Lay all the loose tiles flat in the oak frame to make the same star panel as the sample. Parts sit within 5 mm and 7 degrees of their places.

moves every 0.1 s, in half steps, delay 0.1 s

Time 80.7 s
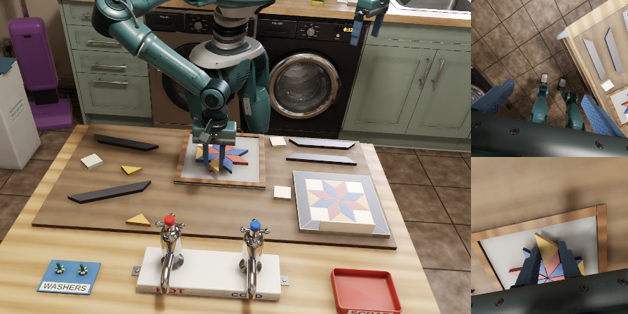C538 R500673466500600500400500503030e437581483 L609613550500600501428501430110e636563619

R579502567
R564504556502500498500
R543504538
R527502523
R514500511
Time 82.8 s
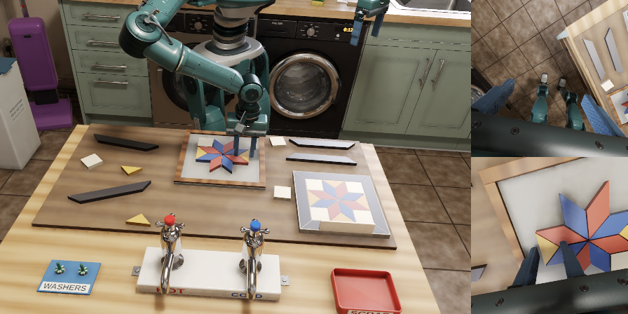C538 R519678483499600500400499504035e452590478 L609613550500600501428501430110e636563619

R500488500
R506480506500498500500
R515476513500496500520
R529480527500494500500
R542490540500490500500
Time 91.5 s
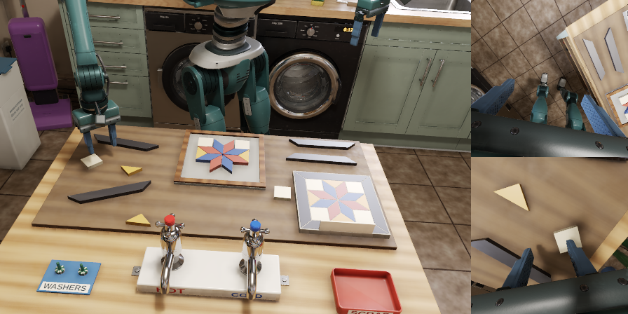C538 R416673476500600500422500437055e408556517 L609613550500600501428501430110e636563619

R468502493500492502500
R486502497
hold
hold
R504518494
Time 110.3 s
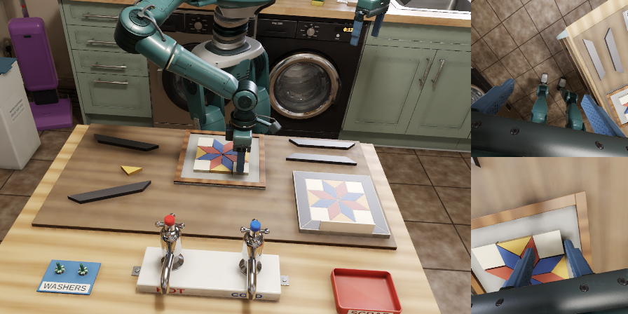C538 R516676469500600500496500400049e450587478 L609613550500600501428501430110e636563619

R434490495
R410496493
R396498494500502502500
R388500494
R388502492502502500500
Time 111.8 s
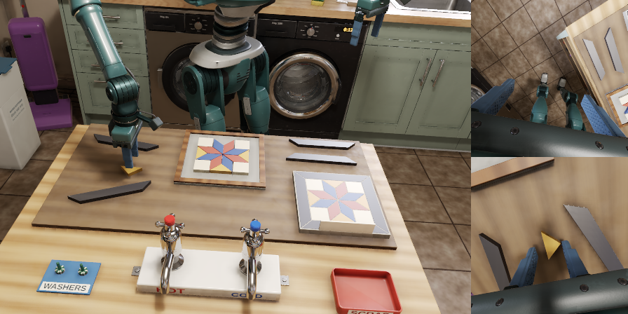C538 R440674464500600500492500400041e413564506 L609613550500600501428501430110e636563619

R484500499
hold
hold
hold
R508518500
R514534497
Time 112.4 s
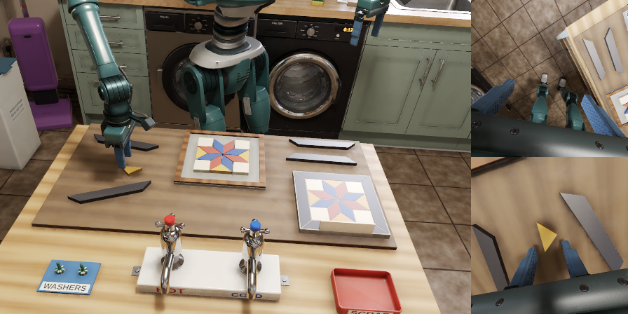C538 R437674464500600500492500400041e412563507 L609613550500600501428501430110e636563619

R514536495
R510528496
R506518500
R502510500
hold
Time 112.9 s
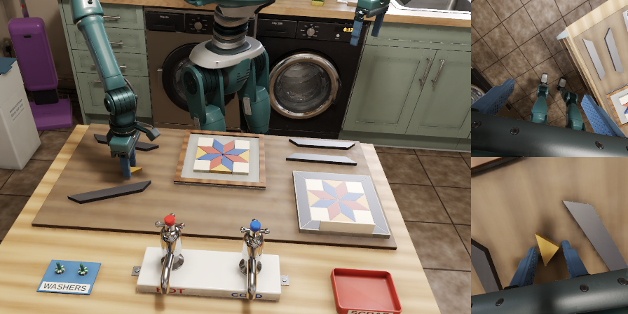C538 R439681463500600500492500400041e416567502 L609613550500600501428501430110e636563619

hold
R500498500500500500485
hold
R500500500
hold
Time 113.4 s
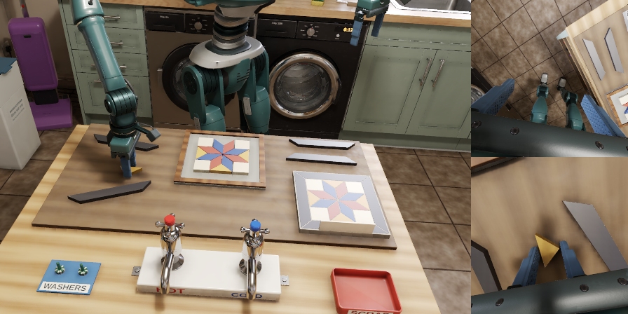C538 R439681463500600500492500400031e416567502 L609613550500600501428501430110e636563619

R500500500
R500494500
R500486500
R508476504
R518470511
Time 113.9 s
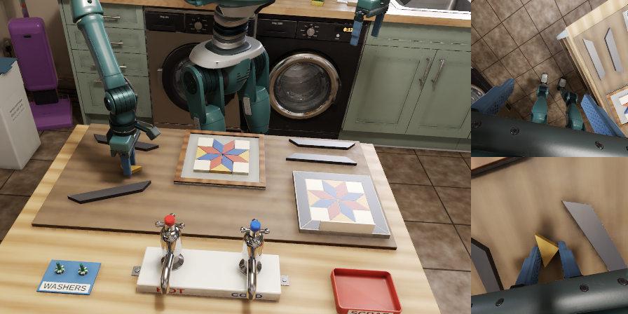C538 R440679463500600500492500400030e415566502 L609613550500600501428501430110e636563619

R537472521
R555480530
R574486541500498500500
R586492549
R590494551500498498500
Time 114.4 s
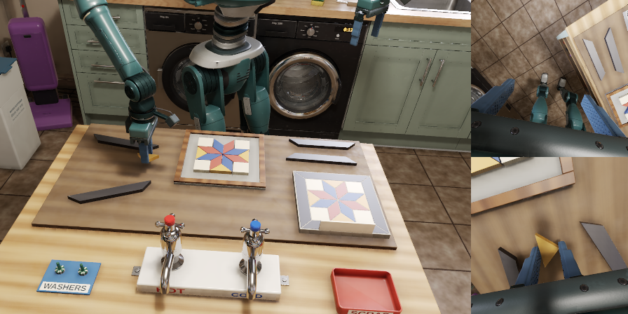C538 R453674471499600500493500400030e414564504 L609613550500600501428501430110e636563619

R592496551
R592498551502498500500
R592500551502498500500
R590500551
R588500551
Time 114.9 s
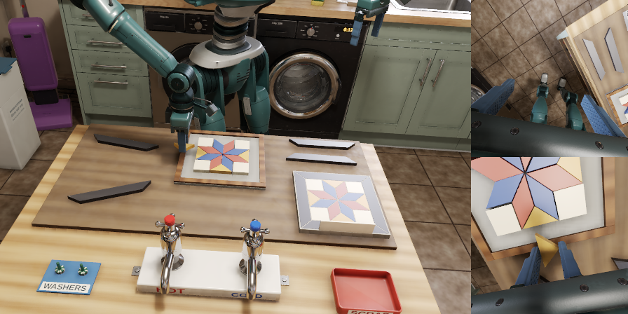C538 R477673484500600500494500400030e420570497 L609613550500600501428501430110e636563619

R590500551500498500500
R590500549
R580502545500498500500
R565504538e557534466
R545504526
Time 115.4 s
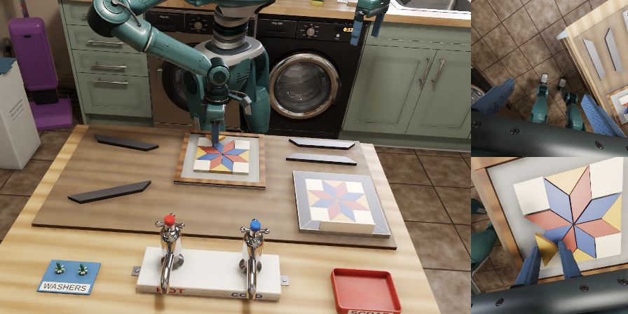C538 R497673495499600500496500400030e433581486 L609613550500600501428501430110e636563619

R527502515
R512500508
hold
hold
hold
R498510500500498500500
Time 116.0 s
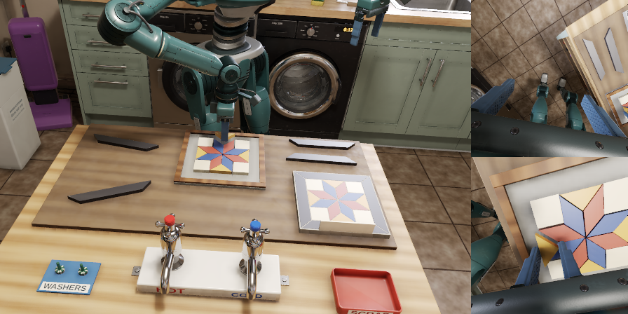C538 R504674499500600500496500400030e440585483 L609613550500600501428501430110e636563619

R496518500
R498518500
R500514500
R500510500
R500508498
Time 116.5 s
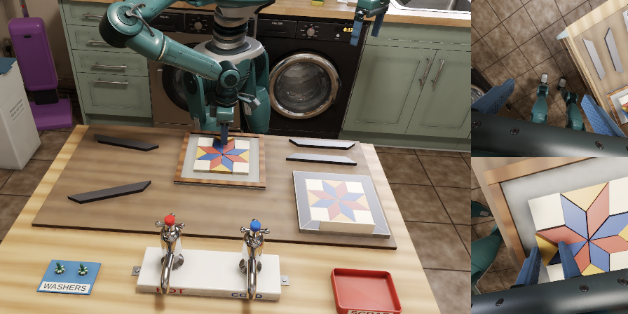C538 R504678499500600500497500400030e441586482 L609613550500600501428501430110e636563619

hold
R500502498500500500510
R500500500500500500505
hold
R500500500
hold
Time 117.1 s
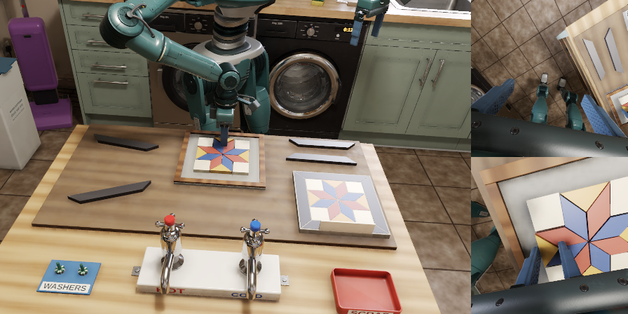C538 R504678499500600500497500400030e441587482 L609613550500600501428501430110e636563619

hold
hold
R500494500
R498488500
R490480498
R476476499500502500504
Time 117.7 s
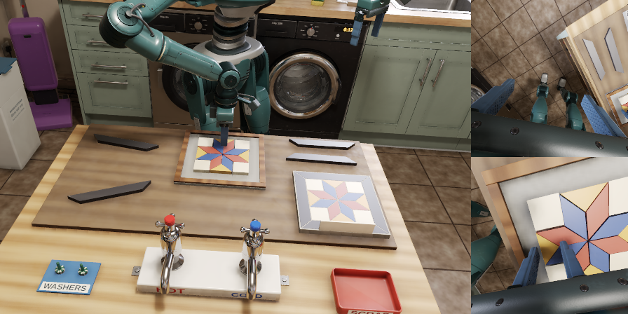C538 R504677499500600500497500400035e440586482 L609613550500600501428501430110e636563619

R454480498500504500500
R434490497500506500500
R412496495500508500500
R396500492500508500500
R388500492500508500500
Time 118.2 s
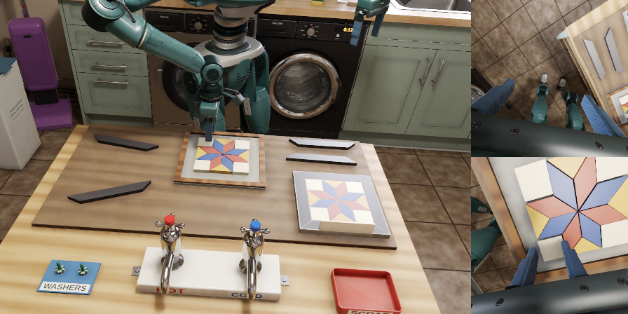C538 R490673498500600500493500400039e428578490 L609613550500600501428501430110e636563619

R388500492500508500500
R390500494500508500500e449444568
R390500494500508502500
R390500492500508500500
R390500492500508500500
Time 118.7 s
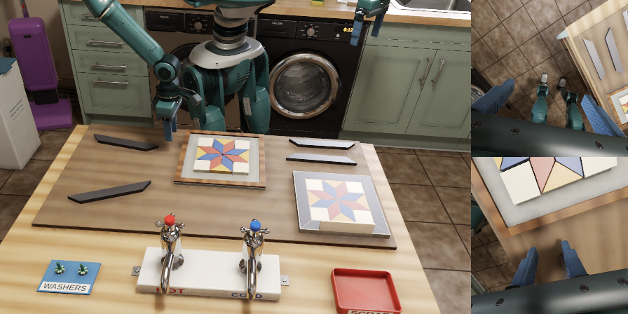C538 R461673496500600500485500401039e413562507 L609613550500600501428501430110e636563619

R402502494500508500500
R420504495500506502500
R446504496500504502500
R466502497
R484500499500502500500
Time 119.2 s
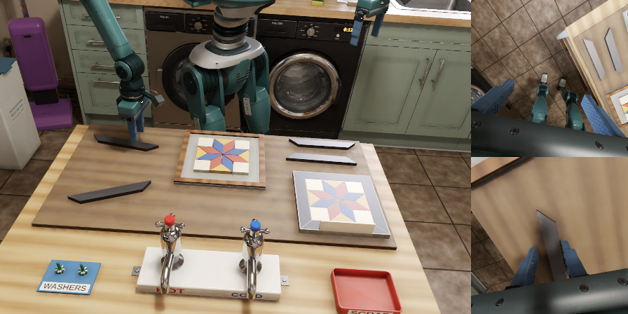C538 R438674495499600500480500402039e410552514 L609613550500600501428501430110e636563619

hold
hold
hold
R488518502
R476534505
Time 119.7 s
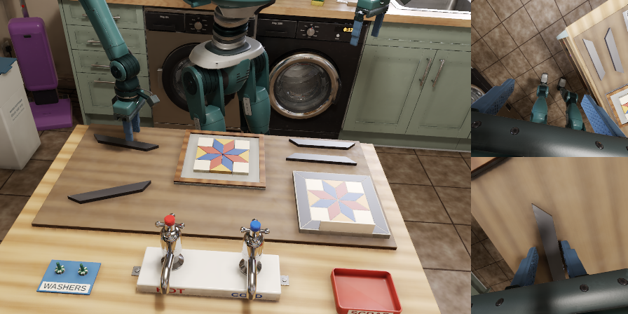C538 R436674494499600500479500402039e410552515 L609613550500600501428501430110e636563619

R474536503
R480528503
R488516502
R496508500
hold
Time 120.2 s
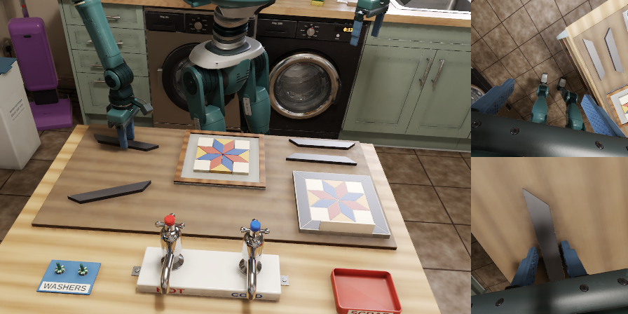C538 R431681495499600500479500402039e411556511 L609613550500600501428501430110e636563619

hold
R500500500
R500500500500500500485
hold
hold
hold
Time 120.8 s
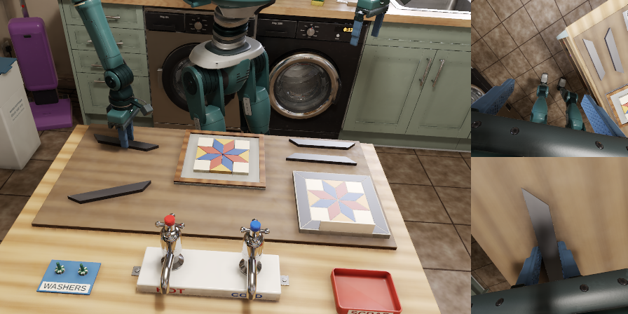C538 R431681495499600500479500402028e411556511 L609613550500600501428501430110e636563619

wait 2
R500496500
R500490500
R506480502e493488518
R514472503500498500500
R532468505
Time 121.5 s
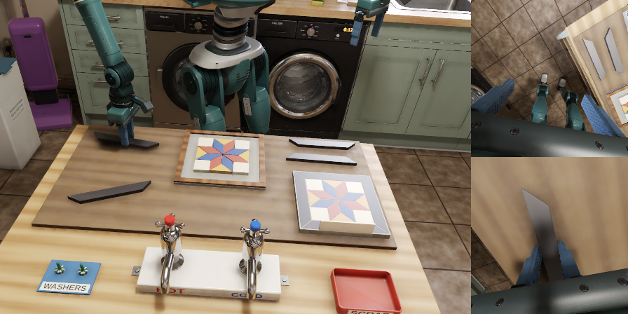C538 R432679495499600500479500402028e411555512 L609613550500600501428501430110e636563619

R554476508500496500500
R576484509500494500500
R595490512500492500500
R605492516500494500500
R609496516500494498500
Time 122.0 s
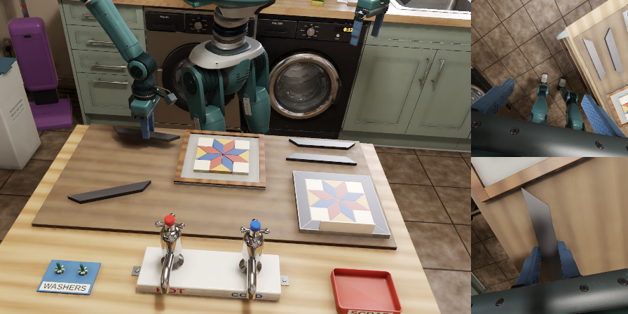C538 R449674498499600500484499401028e410556513 L609613550500600501428501430110e636563619

R609498516500494498500
R609500516500492500500
R607500516500492500500
R607500516500492500500
R607500516502494500500
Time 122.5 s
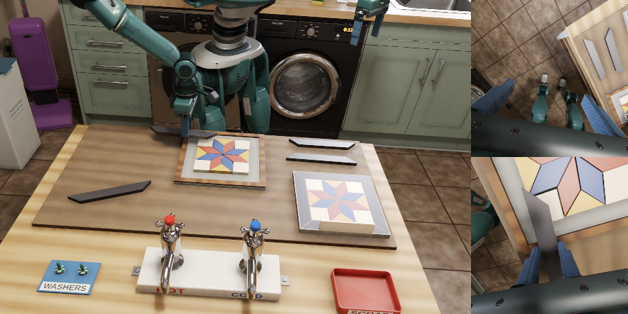C538 R477674502499600499490499401028e418570498 L609613550500600501428501430110e636563619

R609500516500494500500
R601502514500494498500e586552445
R587502513500494498500e582542457
R564502510500496500500e565530470
R542502506500496500500e543520482
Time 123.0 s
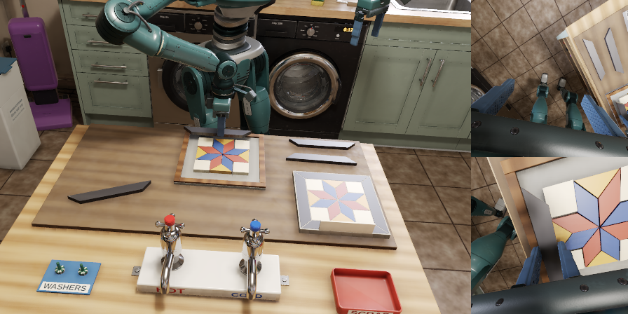C538 R503674506500600500495500400028e439584483 L609613550500600501428501430110e636563619

R522502503
R508500502
hold
hold
R498506502
R498512504
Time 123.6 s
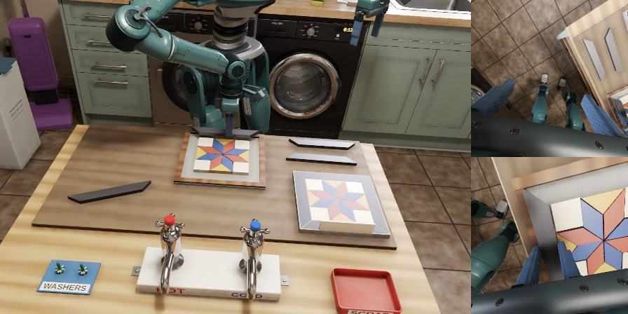C538 R507674506500600500496500400028e445587480 L609613550500600501428501430110e636563619

R500514502
R500510500
R500506498
R500504498
R500504498
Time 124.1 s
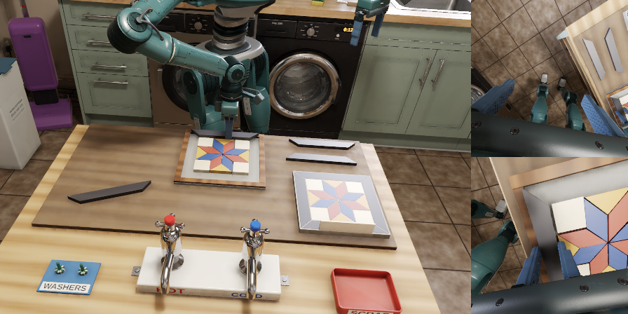C538 R507677507500600500496500400028e446589480 L609613550500600501428501430110e636563619

R500504500
hold
R500502500
hold
hold
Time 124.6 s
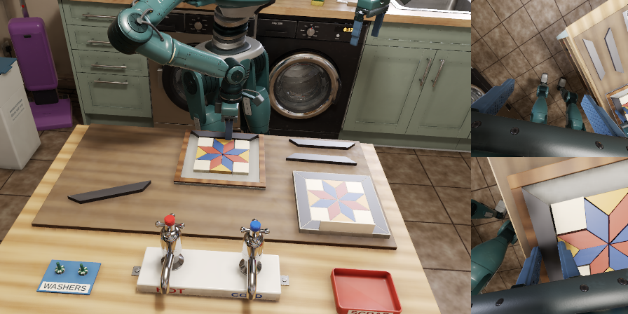C538 R507678506500600500496500400028e446589480 L609613550500600501428501430110e636563619

hold
R500500500500500500510
R500500500500500500504
hold
hold
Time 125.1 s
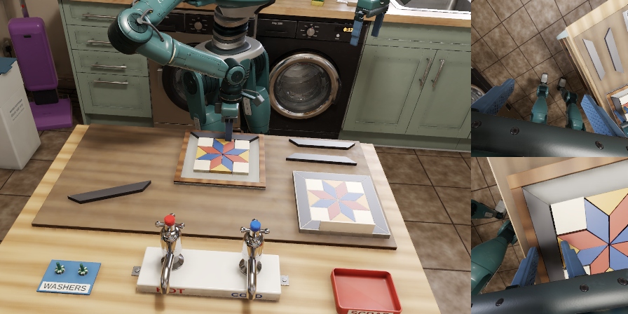C538 R507678506500600500496500400033e446589480 L609613550500600501428501430110e636563619

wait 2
R500496500
R500492500
R506484500
R516478501
R536478501500500500506
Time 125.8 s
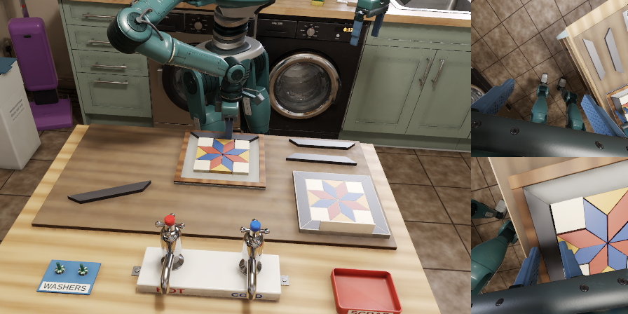C538 R507677506500600500496500400032e446589480 L609613550500600501428501430110e636563619

R560486500
R584494497
R602498498e601524480
R612500500e611520484
R618500500
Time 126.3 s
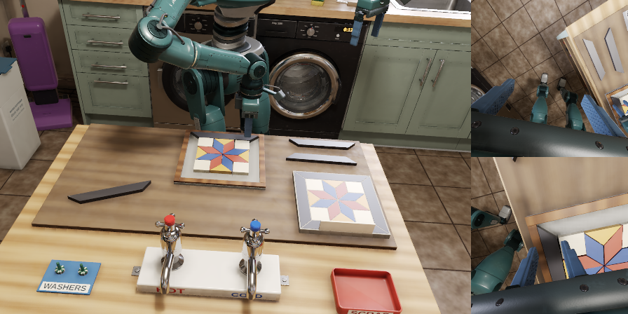C538 R525674506500600500496500400038e461593476 L609613550500600501428501430110e636563619

R618500500
R616500500
R616500498498500500500
R618502498
R618502500
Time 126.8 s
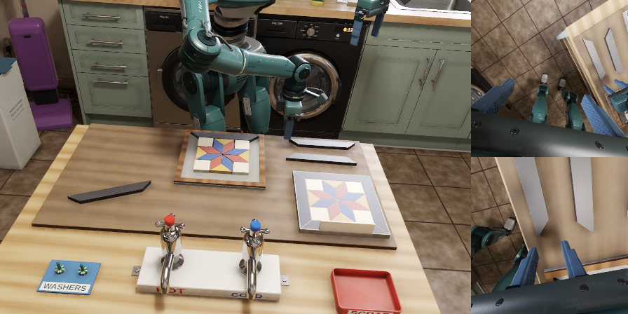C538 R552674506499600500496500400038e490597477 L609613550500600501428501430110e636563619

R616502500
R608500498
R594502498
R572504497
R548504498
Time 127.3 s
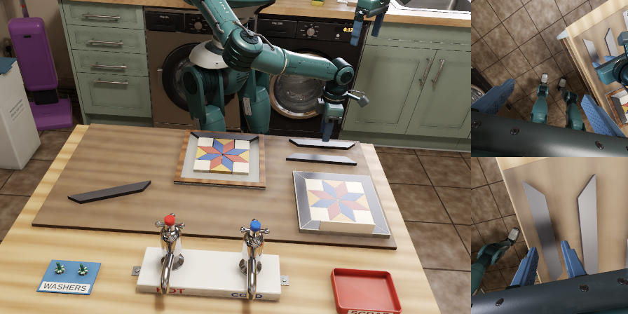C538 R584674506499600500496500400038e515599488 L609613550500600501428501430110e636563619

R524502499
R510502500
hold
hold
R498500500
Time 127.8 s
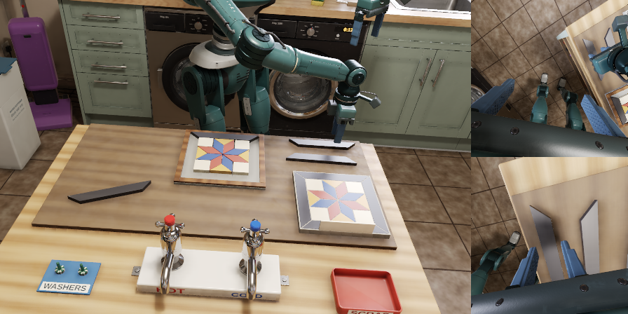C538 R591675506499600500496500400038e520600492 L609613550500600501428501430110e636563619

R492508500
R480524503
R472532503
R474530503
R482520503
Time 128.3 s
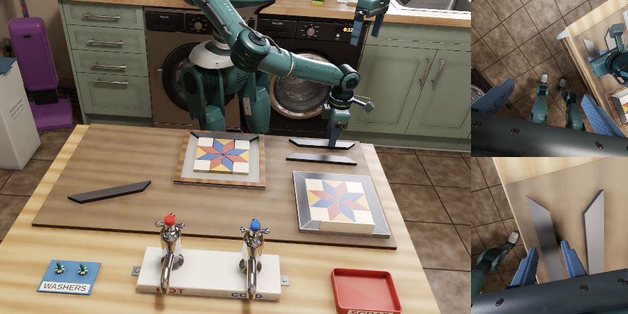C538 R587679506499600500496500400038e518602491 L609613550500600501428501430110e636563619

R492512502502500500500
hold
R500502498
R500500500500500500486
R500500500
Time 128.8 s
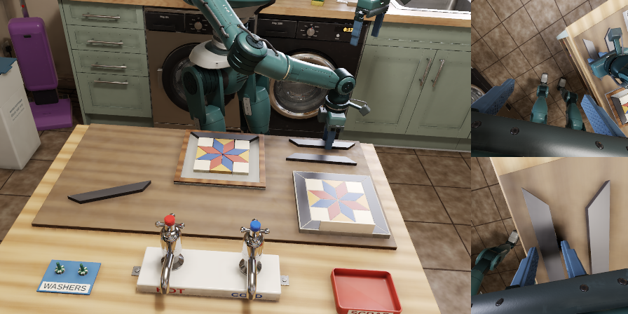C538 R585682506499600501496501400038e516603490 L609613550500600501428501430110e636563619

hold
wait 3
R500496500
R500490500
R498480498500502500500
R492470494500508500500
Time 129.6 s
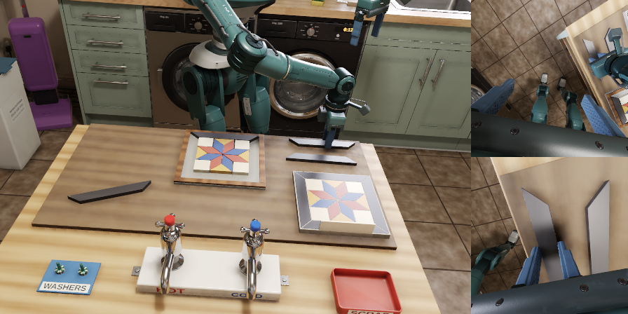C538 R585681506499600500496500400028e516603490 L609613550500600501428501430110e636563619

R482468491500518500500
R467476485500528500500
R455484480500536500500
R443490474500544500500
R439494472500546502500
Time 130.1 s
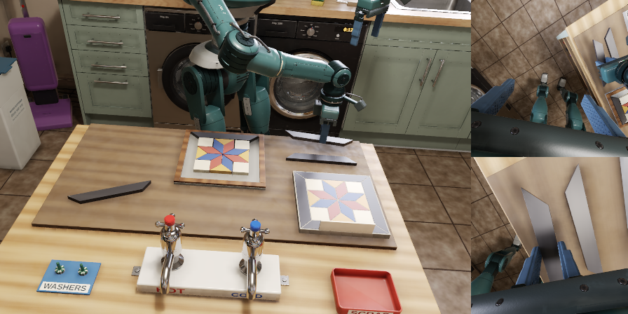C538 R579675503500600500477500403028e509600485 L609613550500600501428501430110e636563619

R437496470500546502500
R437496472500546500500
R435498472500548500500
R437500470500548500500
R437500470502548502500
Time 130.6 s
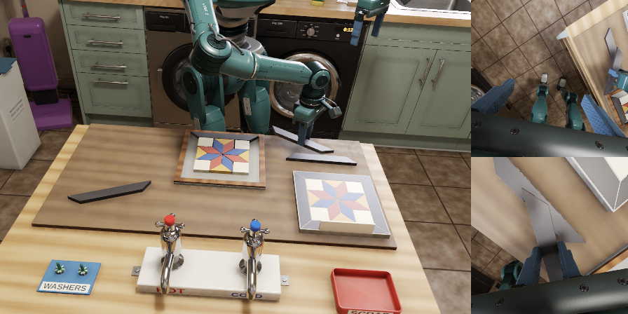C538 R562673496500600500439500421028e492600479 L609613550500600501428501430110e636563619

R437498470502548502500e438488488
R437500472500546500500
R437500472500546500500
R437500470500546502500
R437500470500548502500
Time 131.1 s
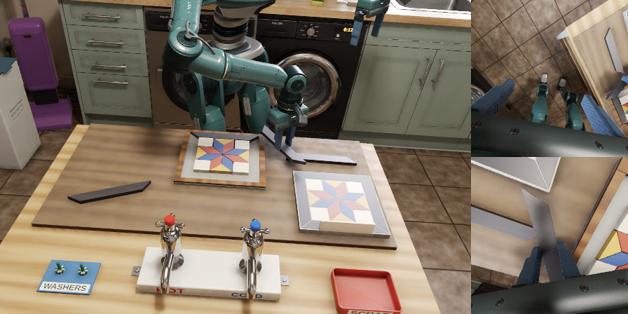C538 R546674488500600500412500453028e475598476 L609613550500600501428501430110e636563619

R437500472500548500500
R441500474500544500500
R449502476500540502500
R461504481500532502500
R476502489500522500500
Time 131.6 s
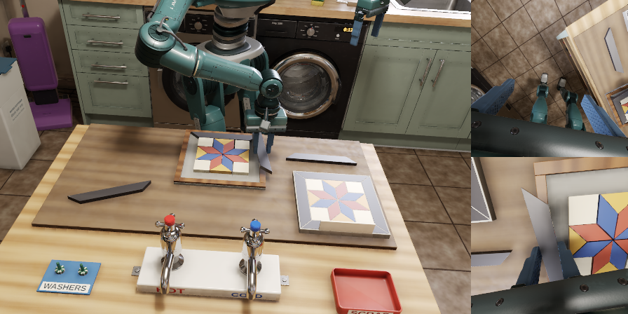C538 R530674481499600501400499493028e460595477 L609613550500600501428501430110e636563619

R486500495500512500500
hold
hold
hold
R500508498
R500514496
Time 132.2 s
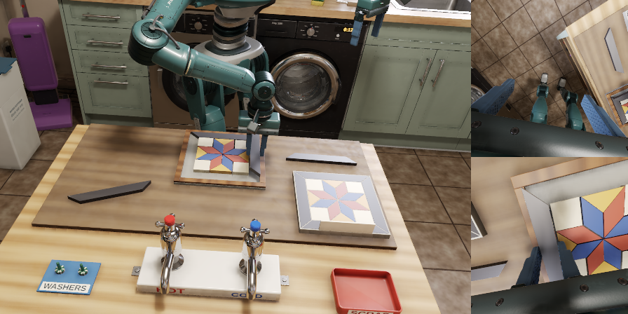C538 R526674480499600501400499504028e457594478 L609613550500600501428501430110e636563619

R500514498
R500510500
hold
R498504500
R498504500
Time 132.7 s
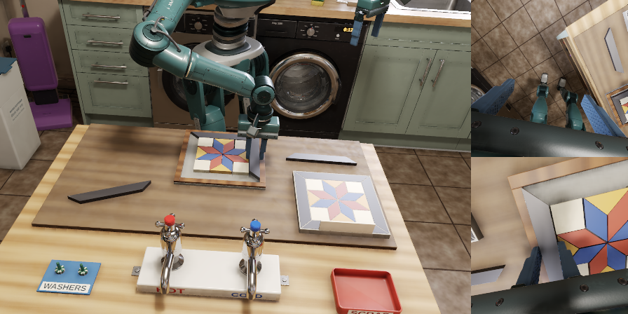C538 R526677479499600501400499504028e457595478 L609613550500600501428501430110e636563619

R498504500
R500504500
hold
R500502500
hold
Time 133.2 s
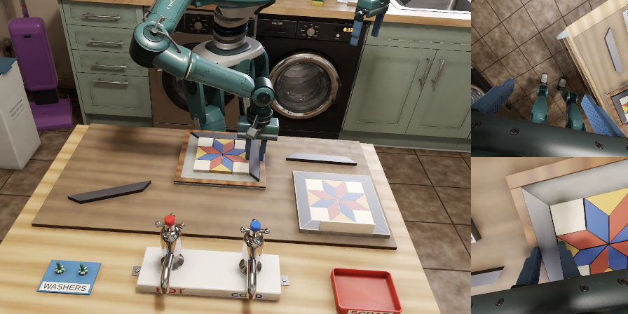C538 R526678479499600501400499504028e457596478 L609613550500600501428501430110e636563619

hold
R500500500500500500510
R500500500500500500504
R500498500
R500494500
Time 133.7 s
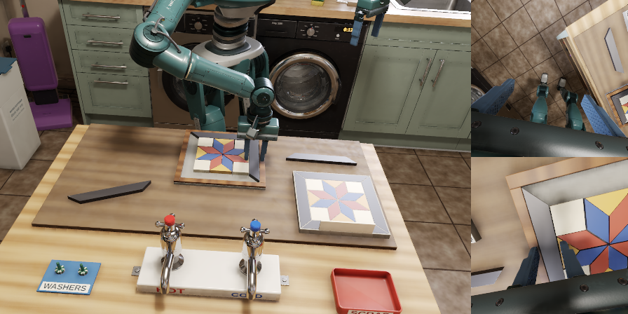C538 R526678479499600500400499504032e457596478 L609613550500600501428501430110e636563619

R500488500
R508480500500494498500
R518476501500486498506
R534482505500472500500
R550490508500458500500e550502490
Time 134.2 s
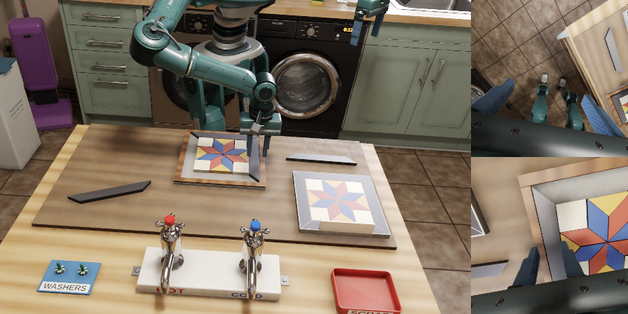C538 R528674479500600500400500497038e457595478 L609613550500600501428501430110e636563619

R568496509500448500500e566506489
R578498509498444500500e576510493
R582500511498440500500e582512497
R582500511500440500500
R584500511500440500500
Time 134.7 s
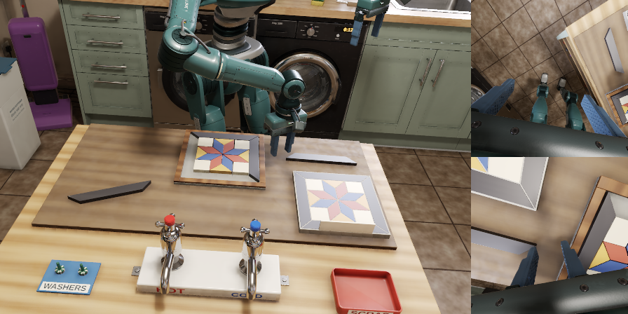C538 R545673482499600500411499455038e474597476 L609613550500600501428501430110e636563619

R584500511500440500500
R582500511500440500500
R582500511500440500500
R582500511500440498500
R582502511500440498500
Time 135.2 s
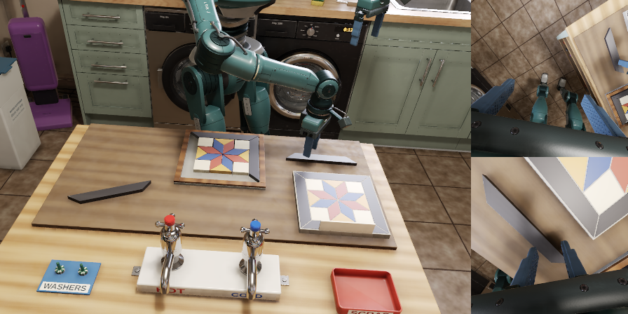C538 R569674485499600500452500412038e496598479 L609613550500600501428501430110e636563619

R572504509500444500500
R560504506498450500500
R542502504500464498500
R526502503500478498500
hold
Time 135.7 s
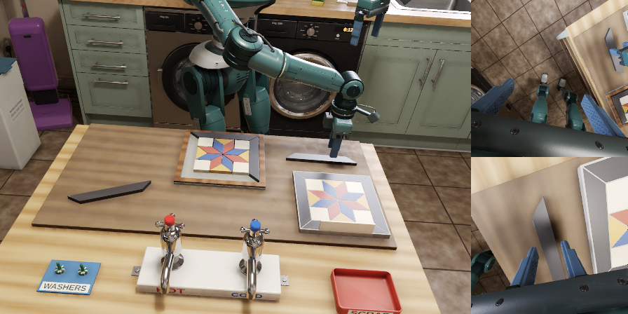C538 R584674487499600500490500400038e513598486 L609613550500600501428501430110e636563619

R504500500
R500500500500500500500
R500500500
hold
R498504500
R488516502
R476530505
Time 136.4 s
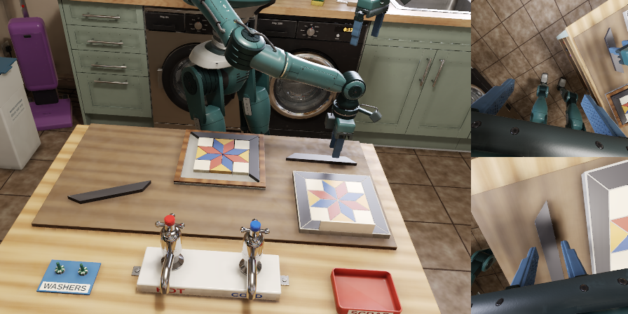C538 R586675487500600500494500400038e514598487 L609613550500600501428501430110e636563619

R472534505
R478526503
R490516502
R496510500
hold
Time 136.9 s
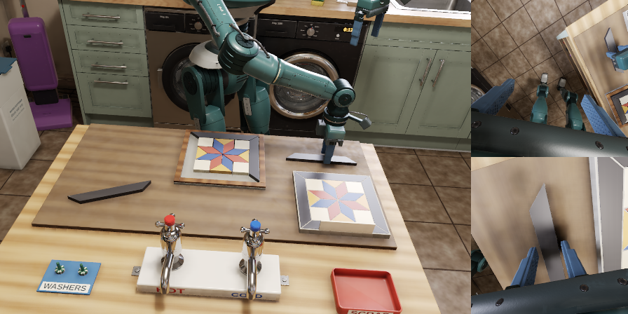C538 R580681488500600500494500400038e510601486 L609613550500600501428501430110e636563619

hold
R500498500500500500486
hold
hold
hold
